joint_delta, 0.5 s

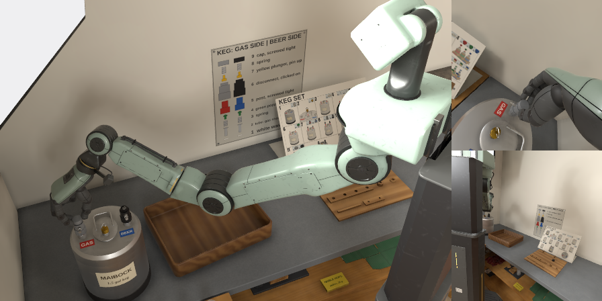R joints -23 53 63 22 -86 -33, 735 383 1082, -1 0 -100, 48 88 0, 20, tips 19 35 148, 31 74 150, 8 74 150, -13 48 78. Torso joints 699. Base. Camera -234 819 2115, 51 -58 -64, -76 -64 -3

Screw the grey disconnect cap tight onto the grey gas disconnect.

R423450604203501944484t502513497i499492498m499494498r500501493 B500500500
